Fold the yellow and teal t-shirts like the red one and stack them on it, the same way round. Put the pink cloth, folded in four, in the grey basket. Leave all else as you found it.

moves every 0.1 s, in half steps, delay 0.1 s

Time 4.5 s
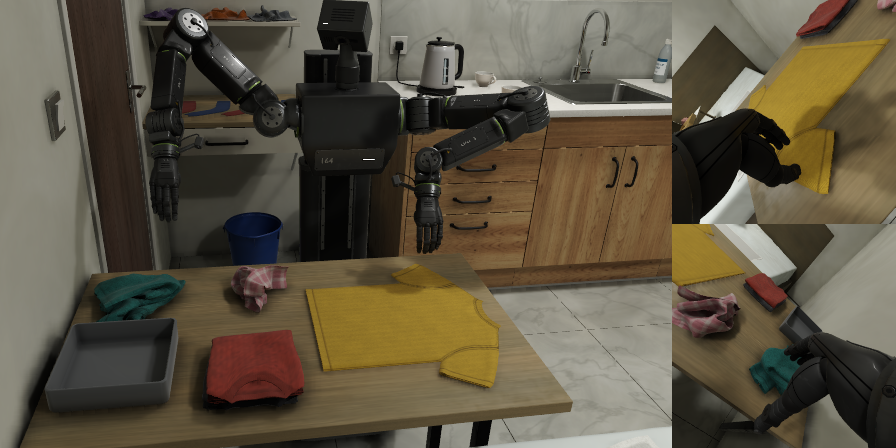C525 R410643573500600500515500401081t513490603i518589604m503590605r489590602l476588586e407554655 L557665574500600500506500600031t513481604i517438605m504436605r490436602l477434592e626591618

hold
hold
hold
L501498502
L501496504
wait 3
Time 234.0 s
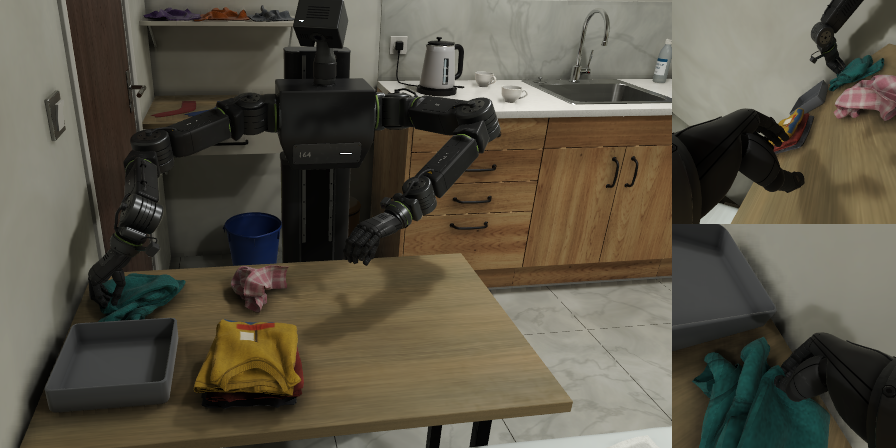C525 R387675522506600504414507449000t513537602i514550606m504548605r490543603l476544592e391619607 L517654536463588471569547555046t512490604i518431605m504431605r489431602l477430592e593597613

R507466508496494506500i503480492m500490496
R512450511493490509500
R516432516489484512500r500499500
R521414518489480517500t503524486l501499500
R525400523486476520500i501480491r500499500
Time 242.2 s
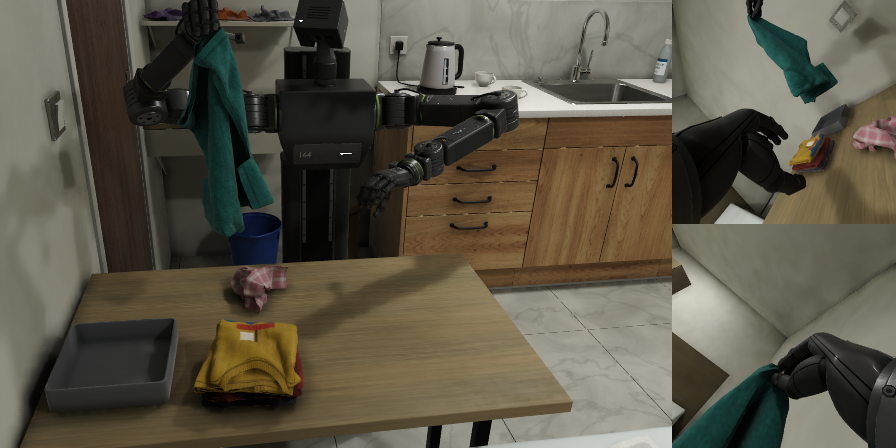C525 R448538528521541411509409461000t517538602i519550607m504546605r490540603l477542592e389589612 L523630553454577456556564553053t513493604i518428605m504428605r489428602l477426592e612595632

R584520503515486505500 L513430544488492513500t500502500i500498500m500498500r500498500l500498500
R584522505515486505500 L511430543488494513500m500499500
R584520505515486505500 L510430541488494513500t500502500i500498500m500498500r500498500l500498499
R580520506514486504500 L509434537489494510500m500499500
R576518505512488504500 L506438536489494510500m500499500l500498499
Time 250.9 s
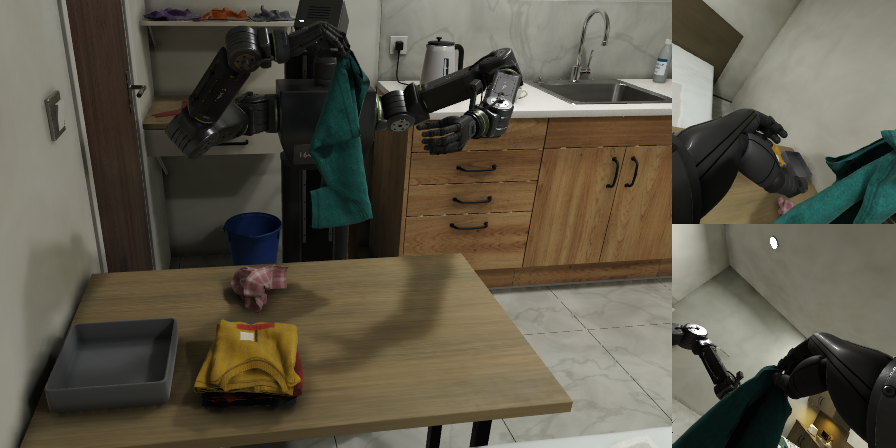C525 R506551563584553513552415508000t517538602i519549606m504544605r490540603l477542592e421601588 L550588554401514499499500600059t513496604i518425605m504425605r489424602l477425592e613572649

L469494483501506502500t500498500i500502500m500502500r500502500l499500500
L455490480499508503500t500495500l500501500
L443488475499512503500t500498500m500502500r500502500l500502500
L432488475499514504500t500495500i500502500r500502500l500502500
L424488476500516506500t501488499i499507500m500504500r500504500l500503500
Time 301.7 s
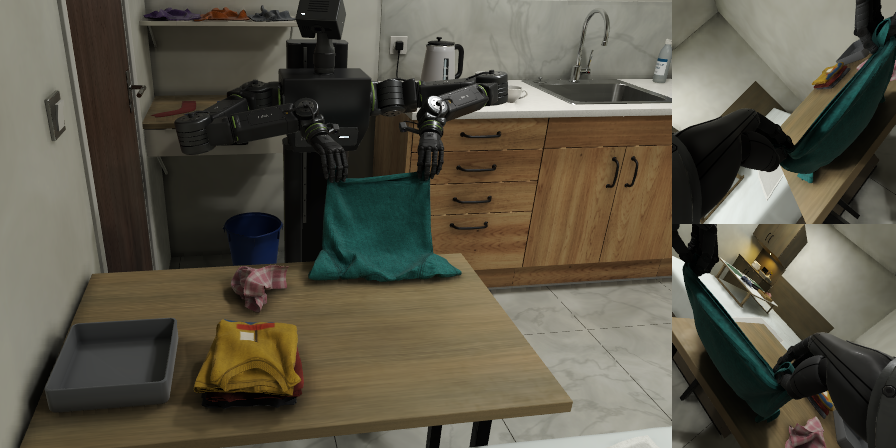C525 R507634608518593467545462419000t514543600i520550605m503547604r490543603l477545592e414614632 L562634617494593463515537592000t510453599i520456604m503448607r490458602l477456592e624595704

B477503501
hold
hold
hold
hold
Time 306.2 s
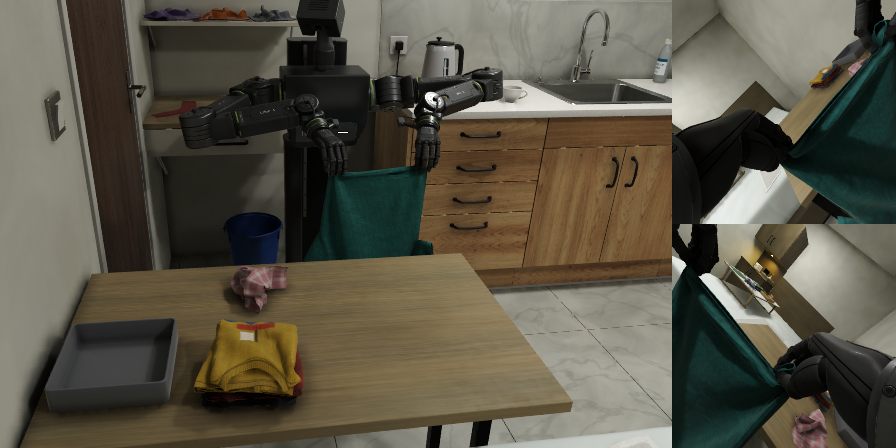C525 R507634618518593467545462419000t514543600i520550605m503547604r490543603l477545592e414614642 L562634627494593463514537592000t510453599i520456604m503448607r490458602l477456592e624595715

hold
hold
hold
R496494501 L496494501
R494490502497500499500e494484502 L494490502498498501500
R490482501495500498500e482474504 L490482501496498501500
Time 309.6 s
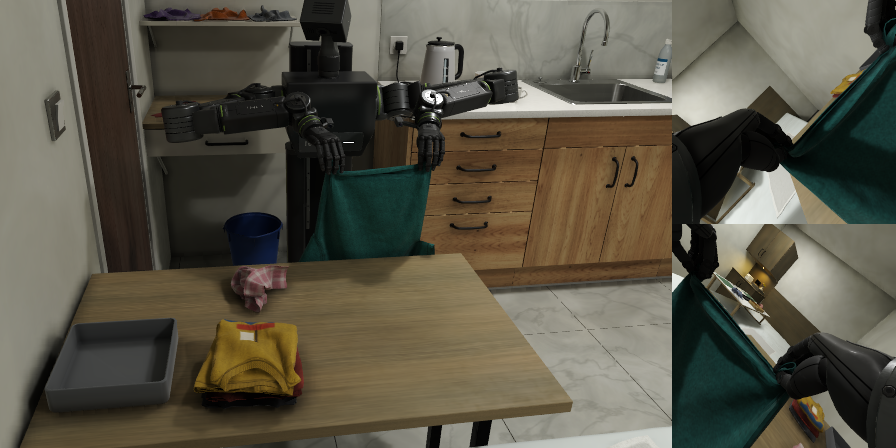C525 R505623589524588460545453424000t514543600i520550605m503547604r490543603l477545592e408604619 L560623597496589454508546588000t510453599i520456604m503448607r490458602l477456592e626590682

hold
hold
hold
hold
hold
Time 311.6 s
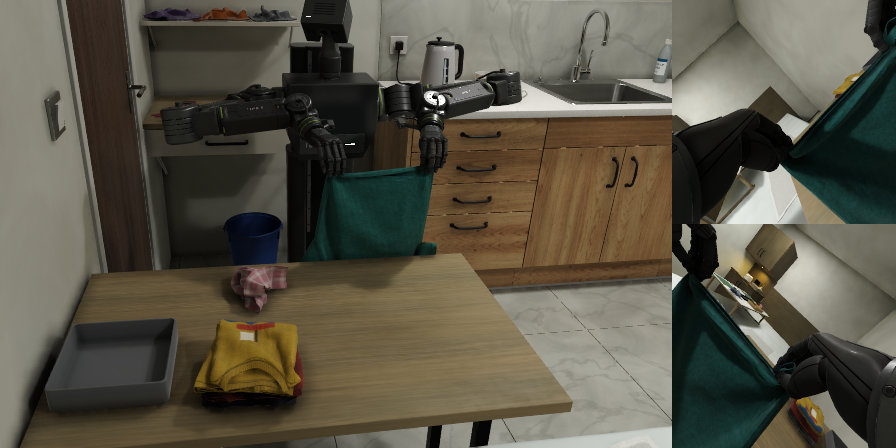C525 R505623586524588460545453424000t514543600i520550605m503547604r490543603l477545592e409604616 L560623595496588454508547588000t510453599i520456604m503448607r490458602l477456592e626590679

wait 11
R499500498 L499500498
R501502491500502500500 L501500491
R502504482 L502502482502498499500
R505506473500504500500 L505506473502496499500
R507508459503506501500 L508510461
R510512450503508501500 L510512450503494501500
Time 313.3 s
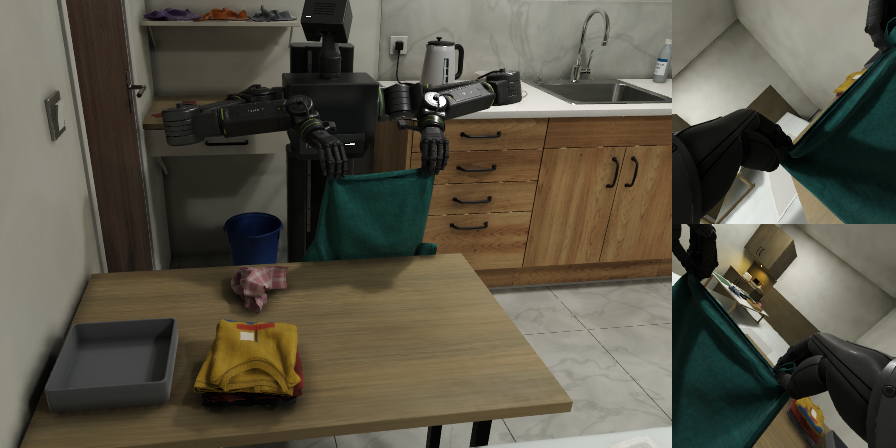C525 R506624583523588459544453423000t514543600i520550605m503547604r490543603l477545592e409604615 L561624591496589454507546589000t510453599i520456604m503448607r490458602l477456592e626589677

R511516439503510501500 L513516440503494501500
R513520434503510501500 L513518434502492499500
R512522430503510501500e529508486 L514522430502492499500e478490448
R514526430503510501500e530510483 L512524430504490499500
R512528430503510501500e531508485 L512526432504490499500
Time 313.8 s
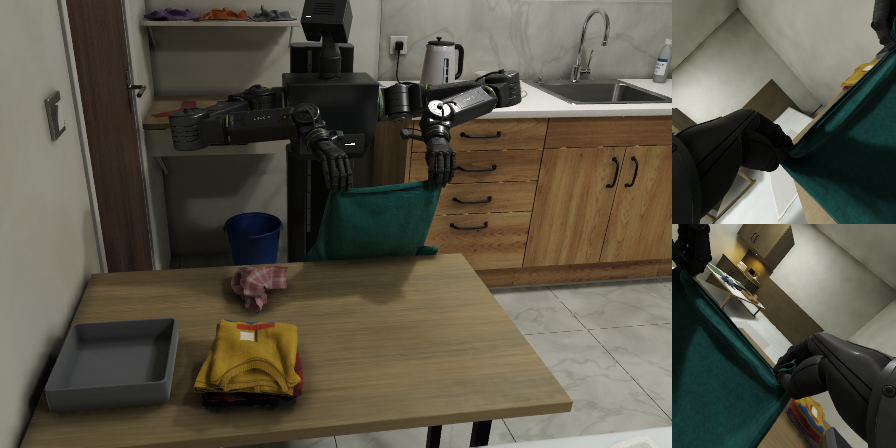C525 R508627570520590460539456419000t514543600i520550605m503547604r490543603l477545592e414606613 L563628579498590456503544590000t510453599i520456604m503448607r490458602l477456592e623589669

R510530433503510501500 L511530435504492499500
R509530435503510503500 L511530435504492499500
R509532435505508502500 L511532435504492501500
R510534437506508504500 L509534435506494500500
R510536437508508504500 L510536437509494501500e467502448
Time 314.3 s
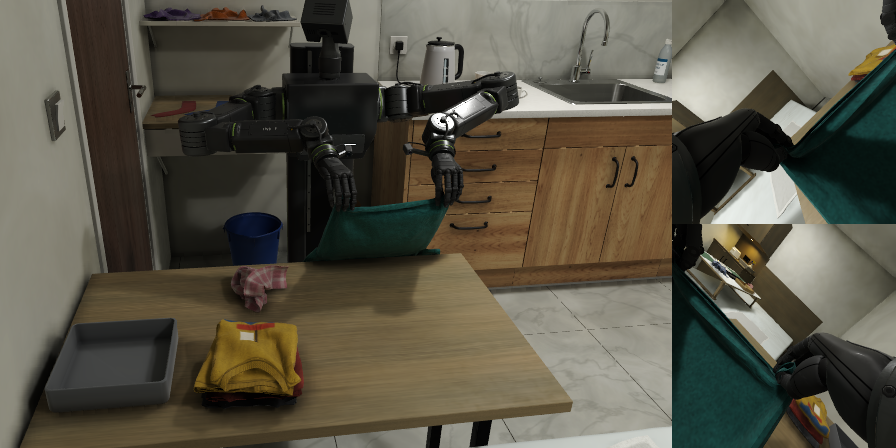C525 R511634557516591462535459416000t514543600i520550605m503547604r490543603l477545592e420608610 L565634566501591459498541591000t510453599i520456604m503448607r490458602l477456592e618588659

R511540439508506504500 L511540439509494501500e465502449
R508542438510506503500 L509542440509494501500
R509546440510506503500 L509546440508494499500
R507548440508506504500 L509548442510496499500
R507552442508508504500 L510552444510496499500
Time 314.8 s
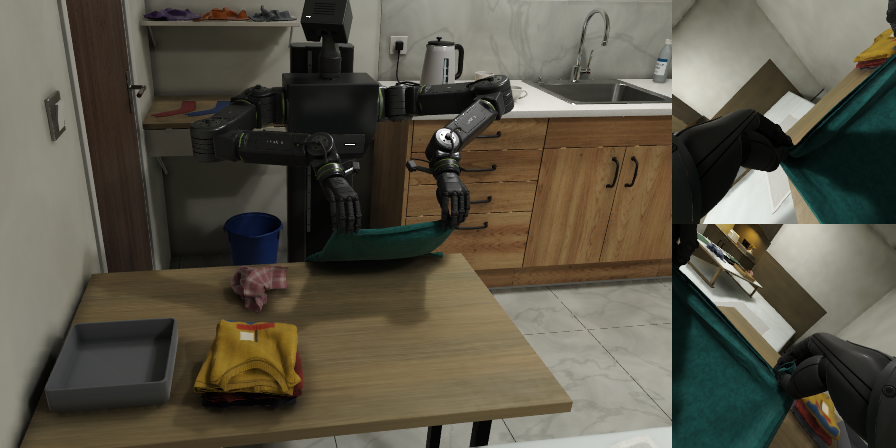C525 R513642545512594468532465412000t514543600i520550605m503547604r490543603l477545592e427611607 L567642553502594465495535594000t510453599i520456604m503448607r490458602l477456592e612589650

R508552444508506504500 L508552444509494501500
R508552449508506504500e546516492 L508552449509494501500
R507550453507506502500e548512492 L507550453509494501500
R505544460507506502500 L508544461
R504536469 L506536468504498501500
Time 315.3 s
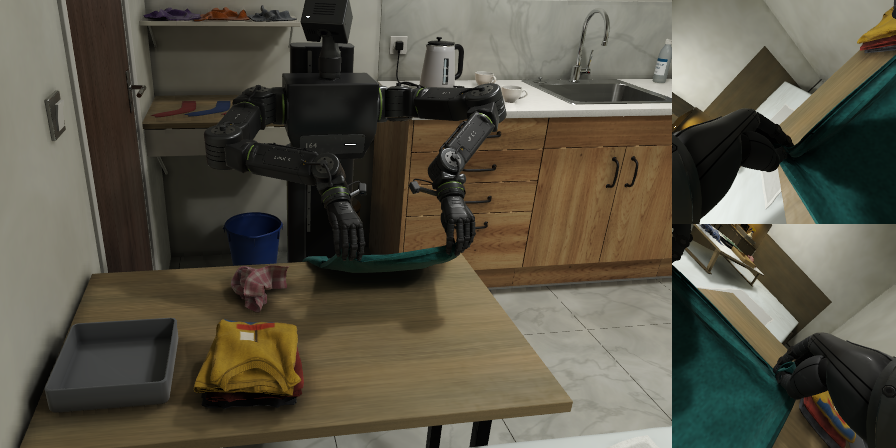C525 R514653534509596473529471409000t514543600i520550605m503547604r490543603l477545592e436614605 L569653543502596472491528596000t510453599i520456604m503448607r490458602l477456592e604593641

R503526478503504501500 L503526478504498499500
R499518485503502501500 L502518487
L500510494
hold
R498500501
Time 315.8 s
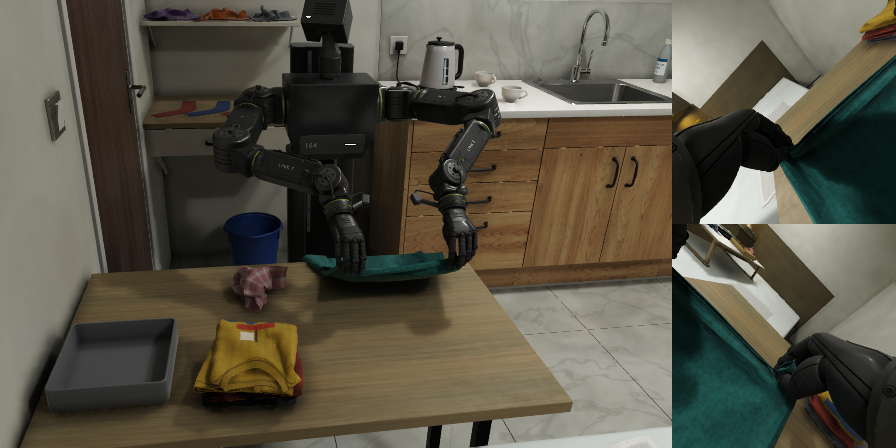C525 R515657530508597475528474408000t514543600i520550605m503547604r490543603l477545592e441616605 L570658539503597474491526596000t510453599i520456604m503448607r490458602l477456592e600596637

hold
hold
hold
hold
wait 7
R498498505 L499498504 B501500500
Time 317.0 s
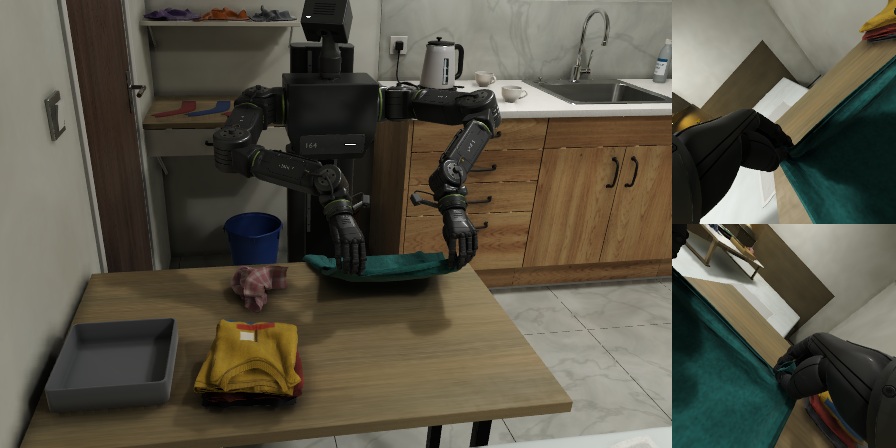C525 R515657530508597475528474408000t514543600i520550605m503547604r490543603l477545592e441616605 L570658539503597474490526596000t510453599i520456604m503448607r490458602l477456592e600597636

R498498507 L498498507 B502500500
R497500510 L500498511 B503500500
R498500511 L498498513 B505500500
R497498516 L497498516 B506500500
R496498518 L498498518e503492503 B507500500
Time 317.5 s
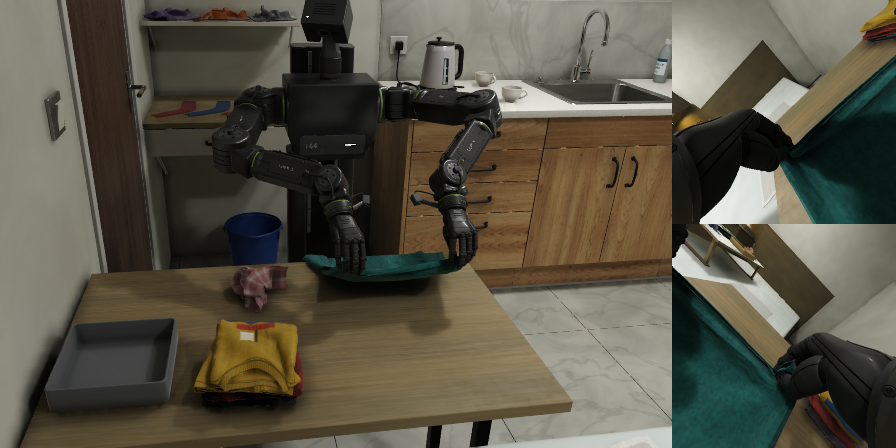C525 R515657530508596475528474408000t514543600i520550605m503547604r490543603l477545592e441616604 L570657539503597474490526596000t510453599i520456604m503448607r490458602l477456592e601597636

R495498521 L496498520 B507500500
R494498525 L496498525 B508500500
R495498527 L495500527 B510500500
R493498530 L495500529 B511500500
R496500531 L496500531 B511500500
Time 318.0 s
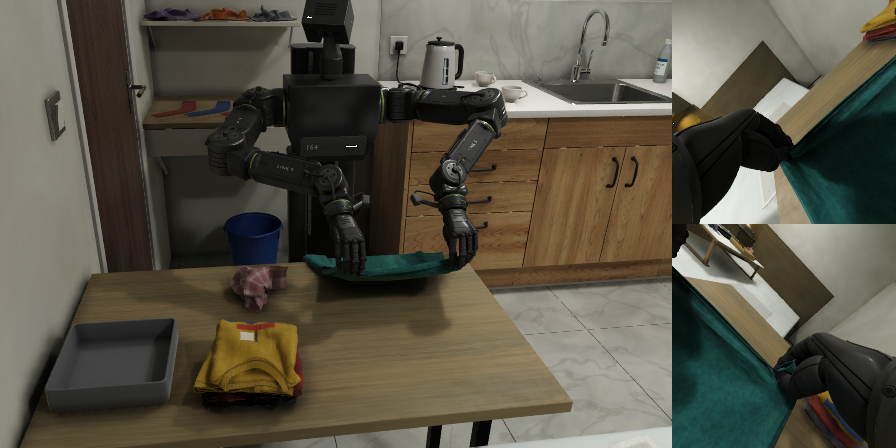C525 R515657530508596475528474408000t514543600i520550605m503547604r490543603l477545592e438616600 L570657538503597474490526596000t510453599i520456604m503448607r490458602l477456592e603595633

R492500532 L493498534 B512500500
R492498537 L494496538 B513500500
R492498537 L494498538 B514500500
R492500539 L492500539 B514500499
R491498541 L494498542 B515501499
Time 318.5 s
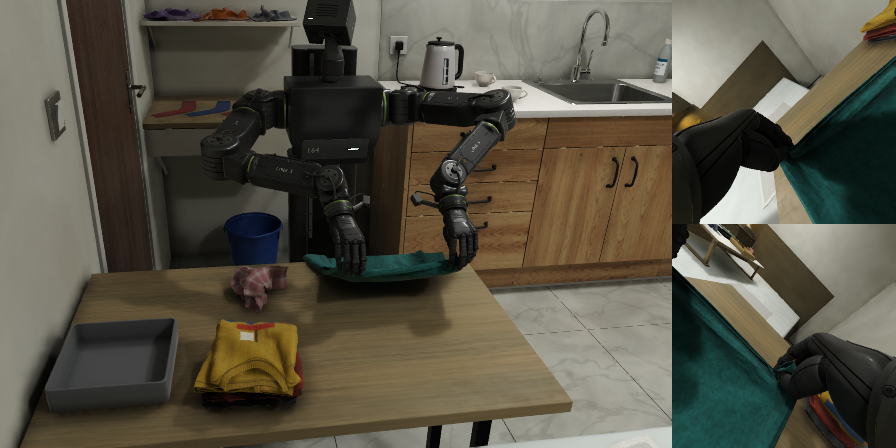C525 R515657529508596475528474408000t514543600i520550605m503547604r490543603l477545592e436617594 L570658538503597474490526596000t510453599i520456604m503448607r490458602l477456592e608595630

R492498543 L492498543 B516501500
R492498545e480496505 L492498545e517498519 B516500500
R492500545 L492500545e514498516 B516500500
R491498548 L491498548e515496518 B517500500
R491498548 L492498549e515498518 B517500500
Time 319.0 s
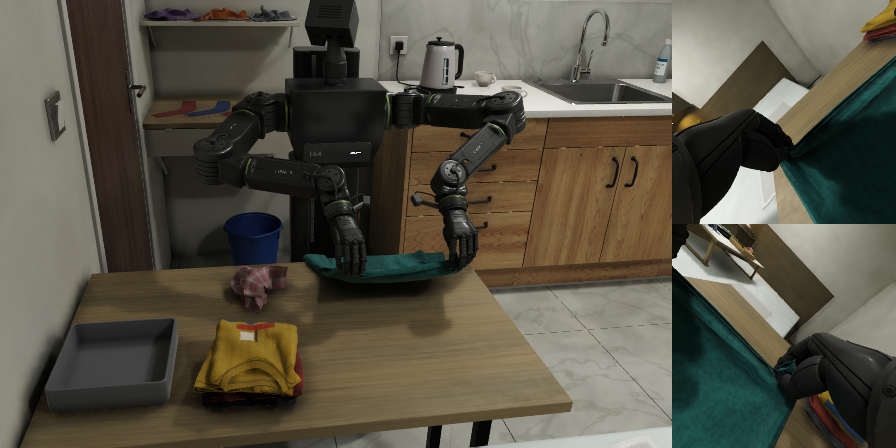C525 R515658529508596475528474408000t514543600i520550605m503547604r490543603l477545592e433617587 L570657538503596474491526596000t510453599i520456604m503448607r490458602l477456592e613595626

R491498548 L494500549e515500518 B517500500
R490500550 L492498549e515502518 B518500500
R490498550 L492498549e515500520 B518500500
R489500548 L491500548e515498520 B517500500
R491500548 L492500549 B517500500
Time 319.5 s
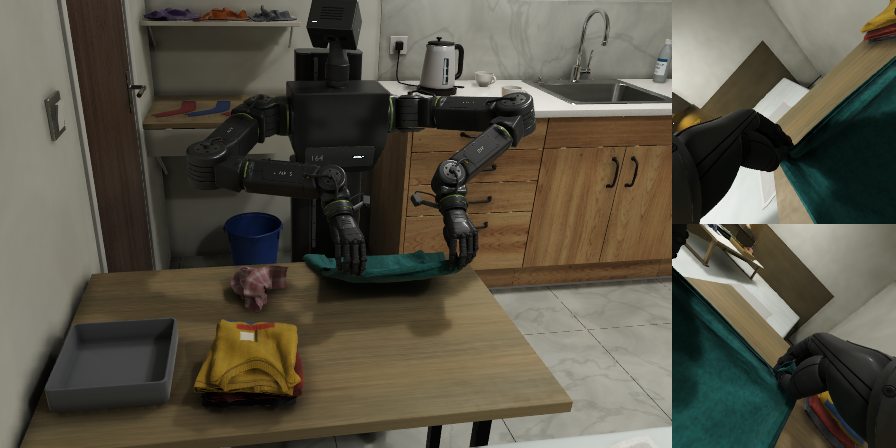C525 R515657529508596475528474408000t514543600i520550605m503547604r490543603l477545592e430617579 L570658538503597474491526596000t510453599i520456604m503448607r490458602l477456592e618595621

R492498549 L492498549 B518500500
R491500548 L492498549 B517500500
R490500546 L493500547 B517500499
R491498548 L491498548 B516500499
R490498546 L492498545 B516501500
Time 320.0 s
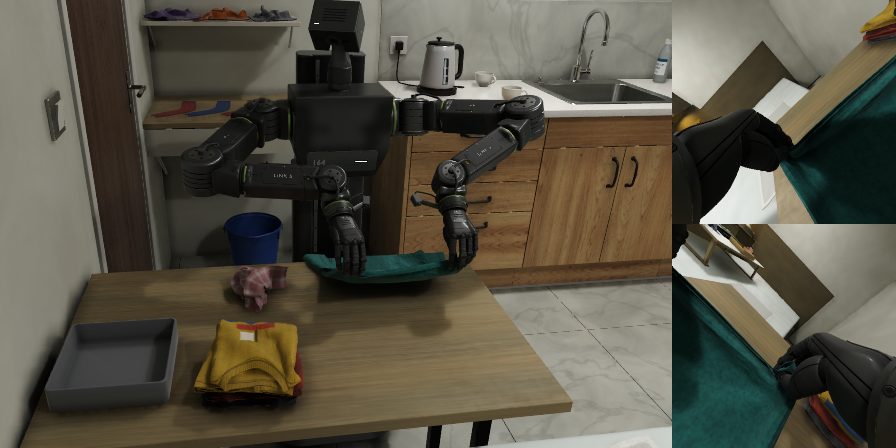C525 R515658529508596475528474408000t514543600i520550605m503547604r490543603l477545592e429618571 L569657538503597474491526596000t510453599i520456604m503448607r490458602l477456592e623595616

R492498545 L492498543 B516501500
R492498543e492498503 L494498542 B515500500
R493500541e496494501 L493500541 B514500500
R490498539e494484500 L493498541 B514500500
R492498539e495472498 L493498541 B513500500
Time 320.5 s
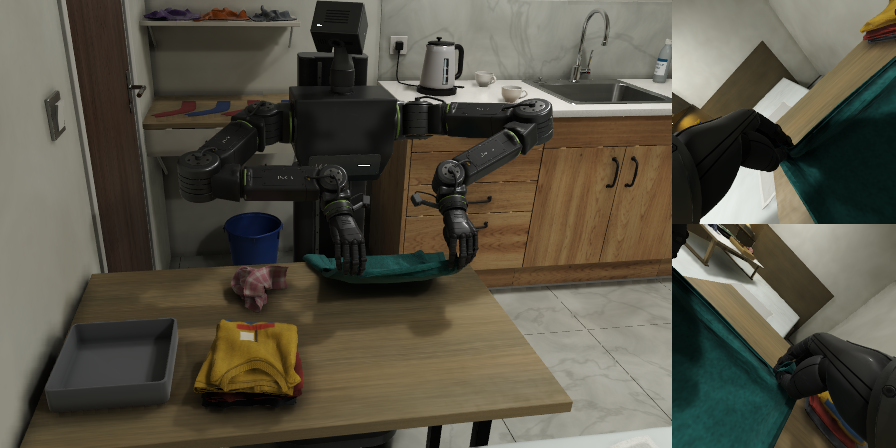C525 R515658530508596475528474408000t514543600i520550605m503547604r490543603l477545592e428618564 L570657538503597474491526596000t510453599i520456604m503448607r490458602l477456592e627596611

R494498536e499466496 L495500535 B512500500
R493500534e502456495 L495500534 B511500500
R494498532e502456495 L494498532 B511500500
R495498527e507458495 L495498529 B510500500
R494498525e505464496 L495498527 B509500500
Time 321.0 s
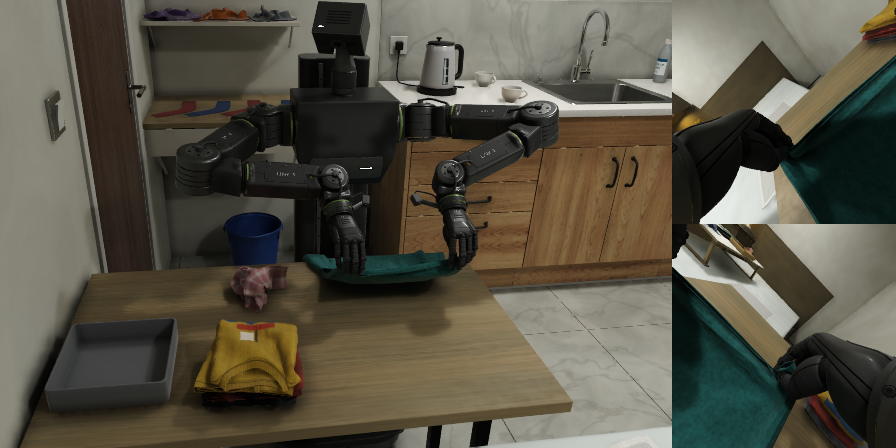C525 R515657530508596475528473408000t514543600i520550605m503547604r490543603l477545592e429612557 L570657538503597474491526596000t510453599i520456604m503448607r490458602l477456592e629597608

R495498523e508468497 L495500523 B507500500
R495498523e508468497 L495498521 B506500500
R496498518e506472498 L496498518 B506500500
R497500516e506478498 L497498516 B505500500
R495500510e500488500 L498500511 B503500500
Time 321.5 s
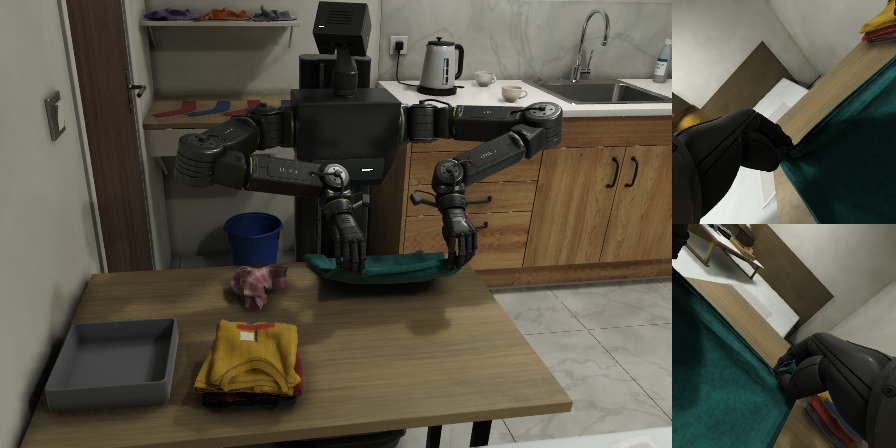C525 R515657530507596475528474408000t514543600i520550605m503547604r490543603l477545592e431605552 L569657539503597474491526596000t510453599i520456604m503448607r490458602l477456592e631597605

R497500510e502490499 L499498509 B502500500
L499498509
R498498505
hold
hold
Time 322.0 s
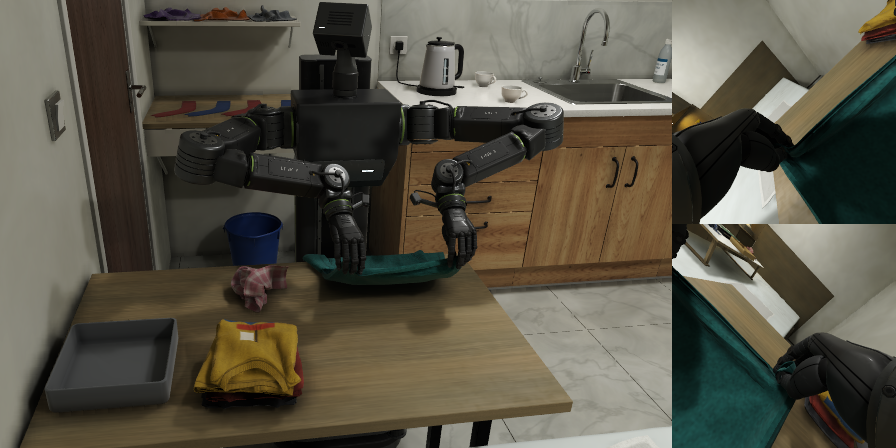C525 R515657531507597475528474408000t514543600i520550605m503547604r490543603l477545592e432603551 L569657539503597474491526596000t510453599i520456604m503448607r490458602l477456592e631598605

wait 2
R499500498 L499500498
R500502494e502492499 L500502494502500499500
R503506484503502501500e508490497 L501506485504500501500
R504510475504502501500e508490497 L504508475
R504516463507504502500 L506514464507500502500
R507518453509504501500 L507518453509498501500
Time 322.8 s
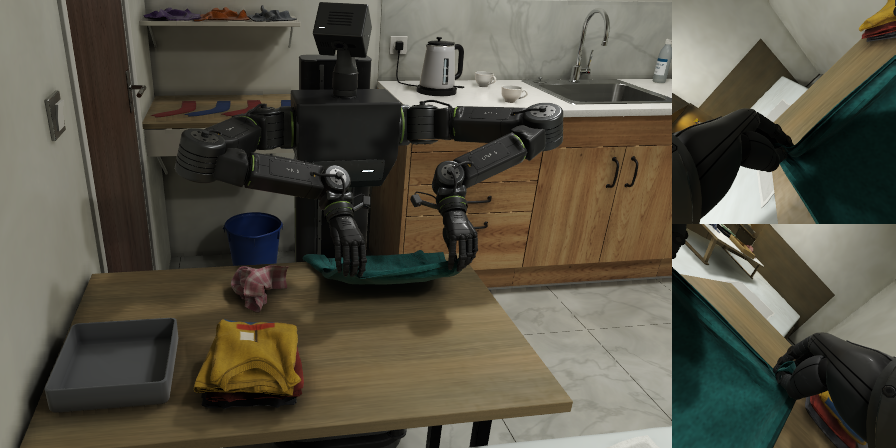C525 R515658529507597476527475407000t514543600i520550605m503547604r490543603l477545592e432602551 L570658537502597476491524597000t510453599i520456604m503448607r490458602l477456592e631597604

R507522442510504503500 L510522444511498500500
R509526435511504502500 L510524437511498500500
R509528433511504502500 L510526433511498500500
R510528431511506502500e526508491 L510528431511498502500e470498455
R510528431512506504500 L512528430513498502500e467498454
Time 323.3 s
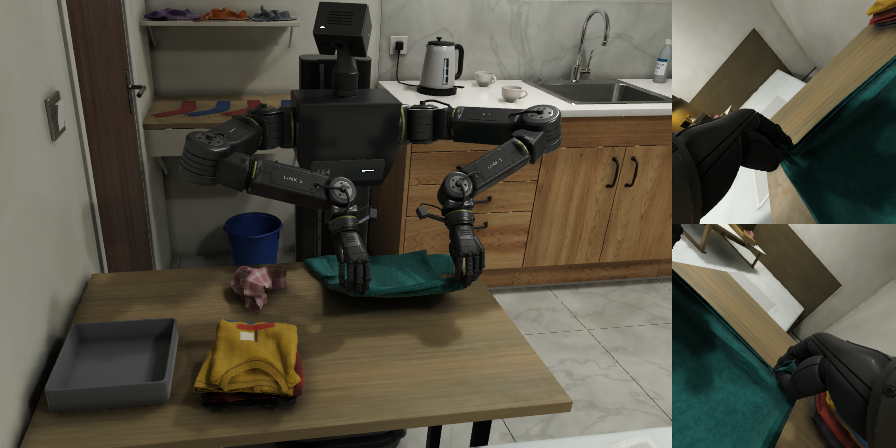C525 R517663518505598483525482405000t514543600i520550605m503547604r490543603l477545592e435604550 L571663527502598483490517598000t510453599i520456604m503448607r490458602l477456592e627597598

R510528431512506504500 L512528430513498502500e465500453
R510528431514506504500 L512528430513498502500e463500454
R509528429513506502500 L512528430513498502500
R509528429515506501500 L512528430513498502500
R510528431515506501500 L512528430515498501500
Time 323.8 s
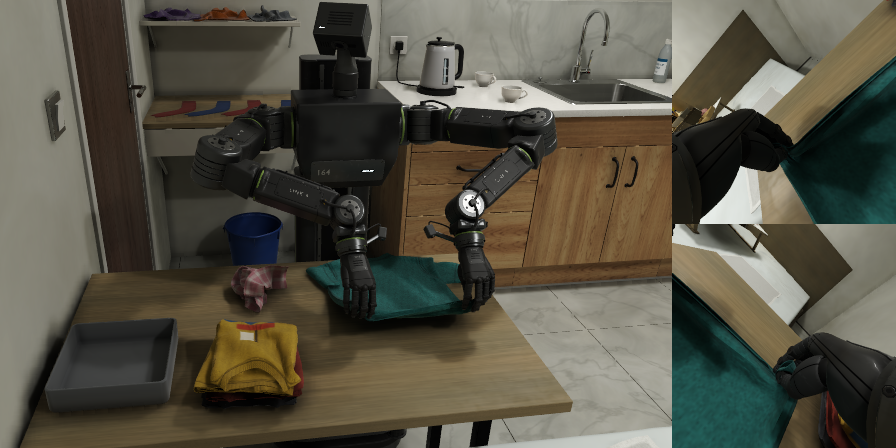C525 R519669505502600492522492403000t514543600i520550605m503547604r490543603l477545592e442605548 L574669513501600493488508599000t510453599i520456604m503448607r490458602l477456592e620597589

R510528431516506503500 L510528431515496501500
R510528431516506503500 L510526431515496501500
R510528433514506504500e562522495 L509526435513496502500
R508526438513506502500e566522494 L509524440513498502500
R507522447511504502500 L509522448511498502500
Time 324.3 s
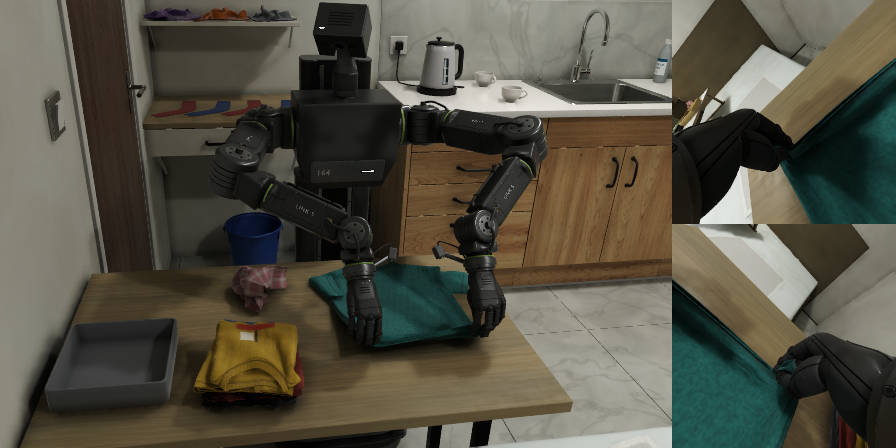C525 R521675491500600503518503402000t514543600i520550605m503547604r490543603l477545592e451609547 L576675500500600503486497599000t510453599i520456604m503448607r490458602l477456592e611600580

R505518458509504501500 L506518458509498501500e455522467
R504512469 L504512469506498500500e463520473
R502508480504502501500 L502506480e472510480
L500502489502500499500e484510491
hold
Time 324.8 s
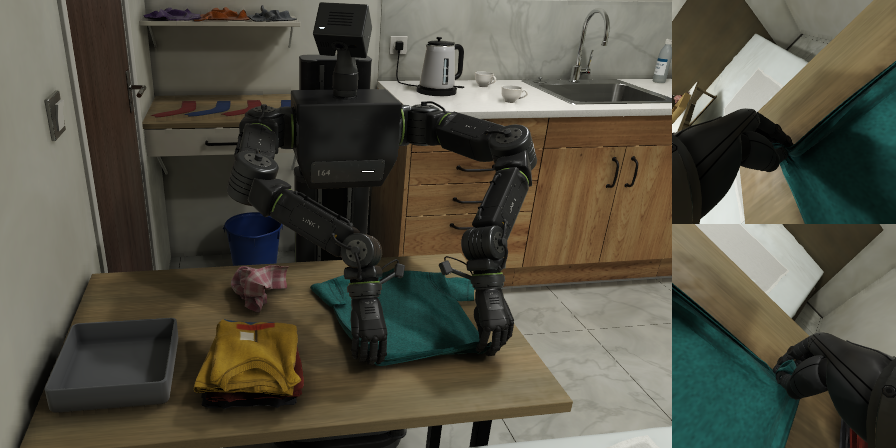C525 R522679483499600510515510402000t514543600i520550605m503547604r490543603l477545592e460612546 L577679491499599510485490598000t510453599i520456604m503448607r490458602l477456592e604604574

L500500500
hold
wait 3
R498500501i496482493 L501500502t506484490
R499500498503500501500t501510495i497486495m500496498r500502500l500501500 L500500500t505491495i497510496m500512495r500499500l500499500
R499502498t500496502i498494498m500501500r500505500l500504500 L499502498503500501500t504507502i498501499m500506497r500494500l499495500
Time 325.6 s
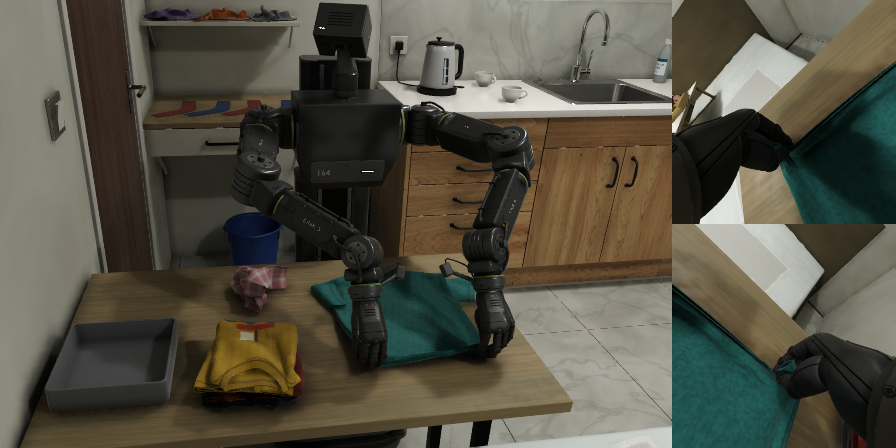C525 R522679482499599510515510402000t514543600i520550605m503547604r490543603l477545592e461613546 L577679491499599510485490598000t510453599i520456604m503448607r490458602l477456592e603604573

R499500496t500486504i500500499m500504501r500506500l500506500 L499502498t503515505i498497501m500504498l500494500
R499500496503500501500t499481505i498503500m500508501r500509500l500509500 L501502496504500501500t504523506i498490501m501498498r500489500l500492500
R498500494i499501500m500505501r500504500l500505500 L501500496t505520506i498493501m501502497r500495500l500496500
R501500496503500501500t499487501i499506500m500507500r500507500l501506500 L501498496t504518502i498491500m501495499r500492500l500493500
R501500496t500497500i500502500m500501500r500502500l500503500 L501498496503500501500t501504500i500498500m500499500r500499500l500497500
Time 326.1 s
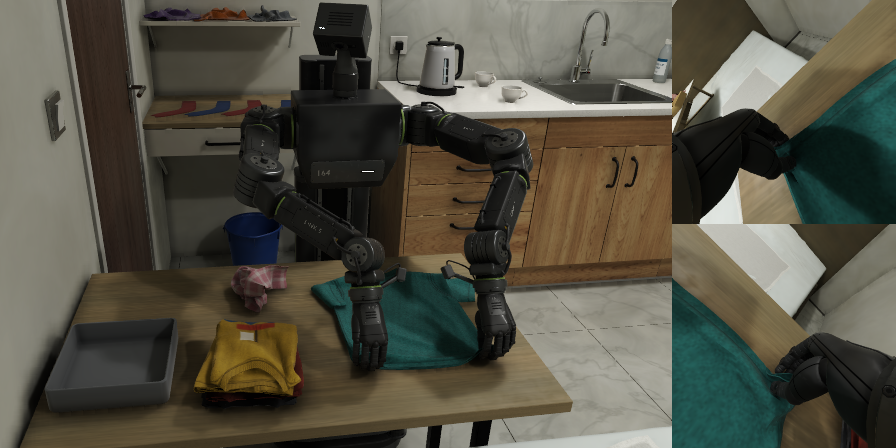C525 R522679481498599512515512402013t513527604i518552605m503553605r490552602l477554592e463614546 L577680490498599512485488598011t512472604i518449606m503448605r490448602l477449592e602605573

R501498496504500499500t500495500i500506500m500505500r500507500l500507500 L501498496t499504500i500494500m500493501r500494500l500492500
R501498496t500499500i500503500m500502500r500503500l500503500 L500498494504500501500t499499500i501498500m500497501r500497500l500496500
R498498494504500501500t500495500i500506500m500506500r500507500l500507500 L500498494t499505500i500493500m500493500r500492500l500492500
R498498494t500499500i500502500m500502500r500502500l500502500 L500498494t500501500i500499500m500499500r500498500l500498500
R497498492503500501500t500494500i500506500m500506500r500506500l500506499 L502498493502500499500t500506500i500494500m500494500r500494500l500494500
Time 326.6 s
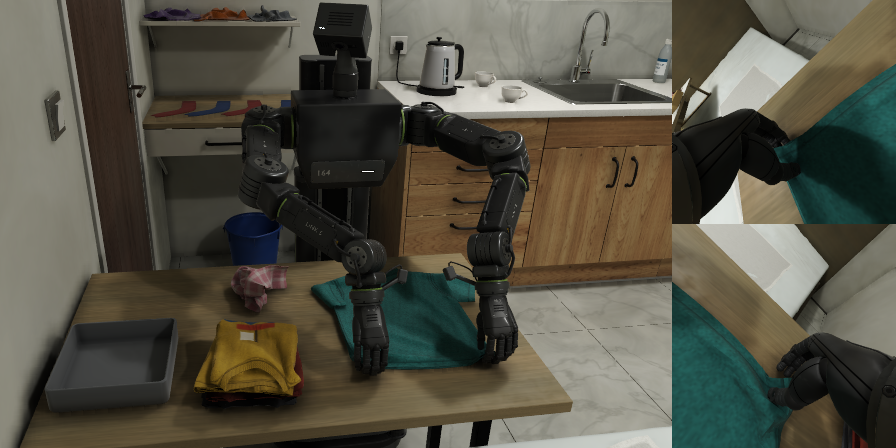C525 R523679480498599514515515402025t512521604i517558605m503558605r490559602l477560592e465615547 L578680488498599515485485598024t513479605i518442605m504443606r489442602l477441592e600607572

R497498491t500498500i500502500m500502500r500501500l500501499 L504498492503500501500t500501500i500499500m500499500r500499500l500499500
R497496486502500499500t500493500i500507500m500507500r500506500l500506500 L504496488t500506500i500494500m500494500r500494500l500494500
R495496480502500499500t500498500i500501500m500501500r500501500l500502500 L507496483503500501500t500501500i500499500m500499500r500499500l500499500
R489496463t500495500i500505500m500505500r500505500l500505500 L515496463502500499500t500506500i500494500m500494500r500494500l500494500
R480494450498496501500t500498500i500501500m500501500r500502500l500501500 L523494450499504498500t500501500i500499500m500499500r500499500l500499500
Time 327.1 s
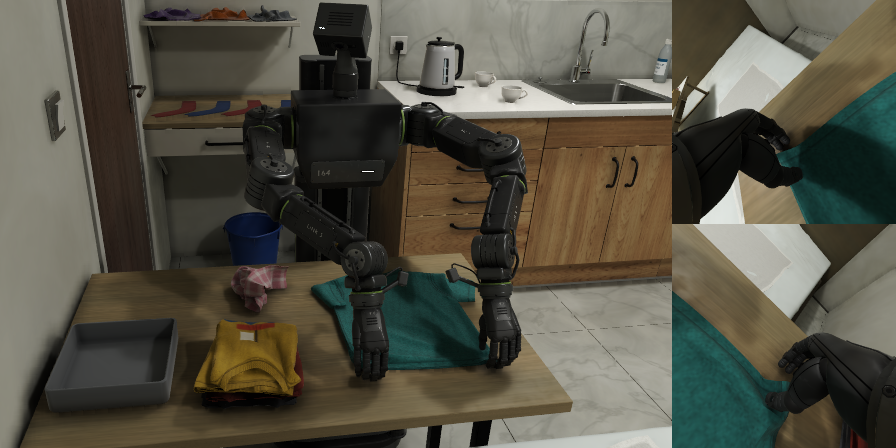C525 R522679477498599516515516403038t512514605i518565605m503565605r490565603l477567592e469616547 L578679486497599516485483597035t513484605i518436606m504437606r489436602l477434592e598608570

R477488457491490499500t500497500i500502500m500502500r500503500l500502500 L525488455491512499500t500504500i500497500m500496500r500497500l500497500
R475478477484484497500t500499500r500501500 L521478474485522499500t500501500i500499500m500499500r500499500
R477466495479480495500 L516464492478530499500t500502500
R479454505477478493500 L513452502476534498500
R478448510478476493500 L515446505475536500500
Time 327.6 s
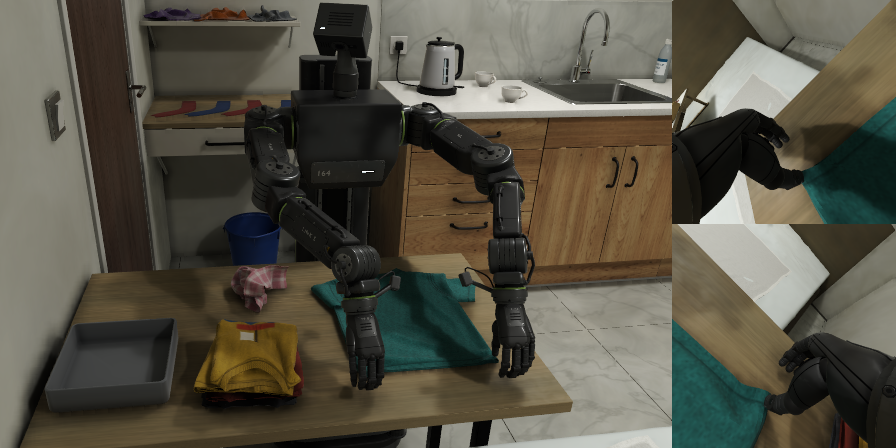C525 R519677469498599510522511403043t512512605i518566605m503567605r489567603l477569592e470616547 L583677478499599511494489599042t513488605i518434606m504433606r489433602l477431592e594612569

R477448512480474492500e416468495 L515446507475538502500e553482530
R472448516482472491500 L517446511479538505500
R466448524482470489500t500501500m500499500r500499500l500499500 L519448517481538507500t500499500l500501500
R461446535483468489500 L519448525481538507500
R456444545483468489500t501502500i500499500 L519446529481538507500i500501500r500501500
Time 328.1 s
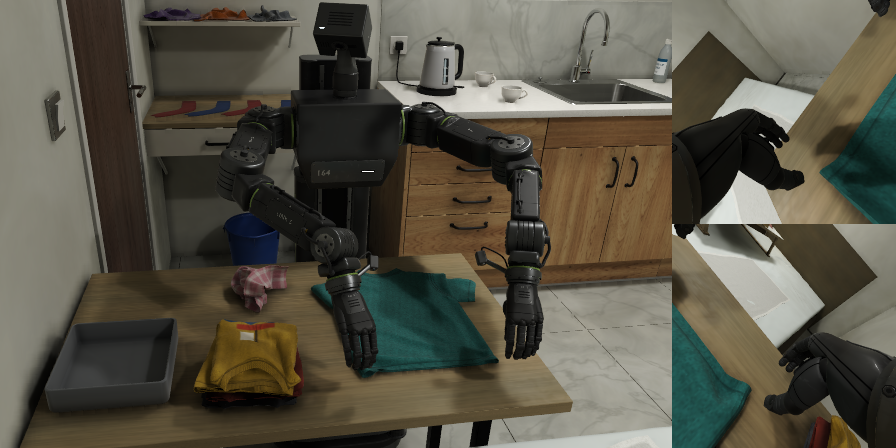C525 R514667471502600496539496408043t512512605i518567605m503567605r490567603l477569592e451610547 L586667479498600496519504598042t512488605i518434606m504433606r489433602l477431592e606608575

R452442557483468489500t500501500 L521444535481538507500
R448440565483468489500 L522444539481538507500
R446442570486468490500 L521444543481538507500
R446444570487470492500e401480545 L520446544484534508500m500501500
R452452563488474491500 L518454540486530507500
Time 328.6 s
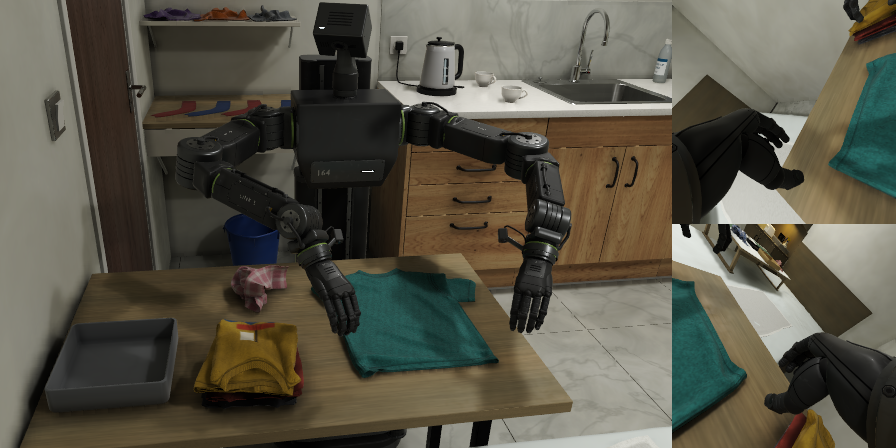C525 R506656480511598486557482420041t512513605i518566605m503566605r490567603l477568592e429606552 L590657484492599485543517589041t513487605i518434606m504433606r489434602l477432592e617609584

R460460554491480493500 L516462535489524506500
R470470542494486496500 L511472526492518503500
R479478531497490497500 L507480519494512502500
hold
hold
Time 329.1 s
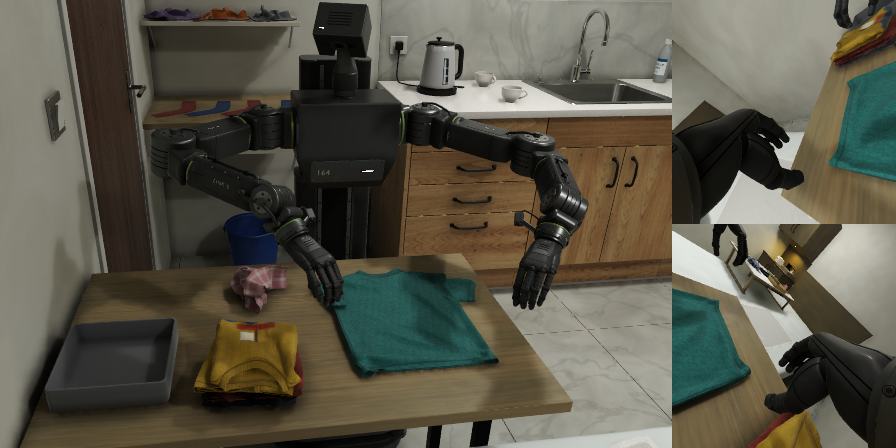C525 R498648490517597481566474429040t512513605i518566605m503566605r490567603l477568592e416604560 L593650490486597479556525579041t513487605i518434606m504434606r489434602l477432592e622611590

hold
hold
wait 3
L496498501
hold
hold
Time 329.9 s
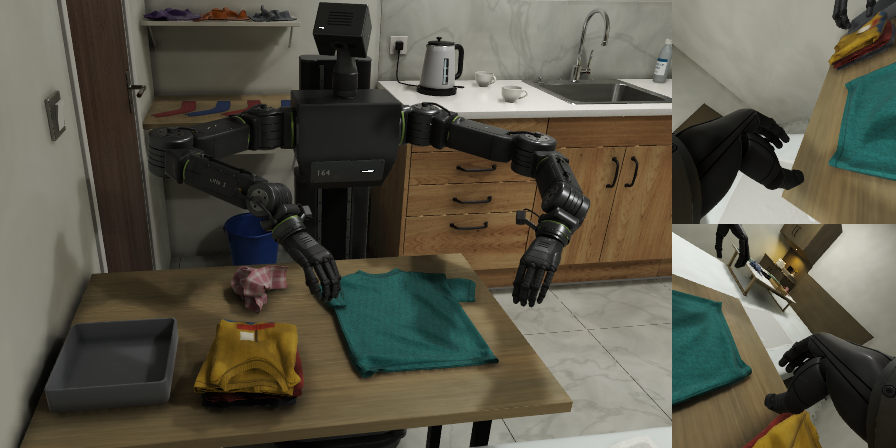C525 R498648491518597481567474430040t512513605i518566605m503566605r490567603l477568592e414604560 L593649491485597479557526578041t513487605i518434606m504434606r489434602l477432592e623611591

L499498503
hold
hold
B504500500
B513499500
B526498500
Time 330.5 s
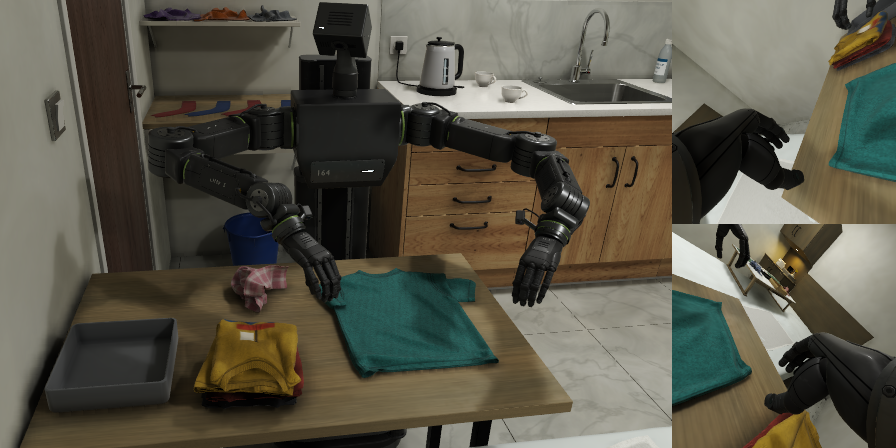C525 R498648491518597481567474430040t512513605i518566605m503566605r490567603l477568592e415604560 L593649491485597479557526578041t513487605i518434606m504434606r489434602l477432592e623611590

B536498500
B539498500
B535498500
B525498501
B511499500
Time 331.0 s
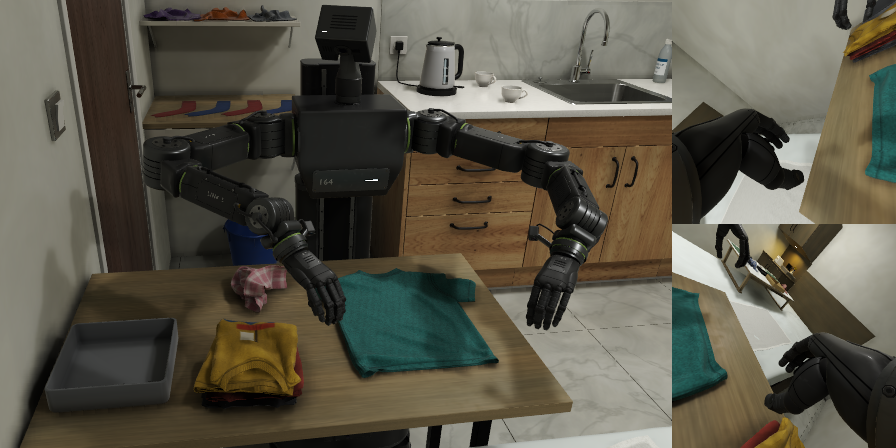C525 R500649473518597482567475430040t512513605i518566605m503566605r490567603l477568592e416604543 L594650472485597480557525578041t513487605i518434606m504434606r489434602l477432592e624611573

hold
hold
hold
hold
hold
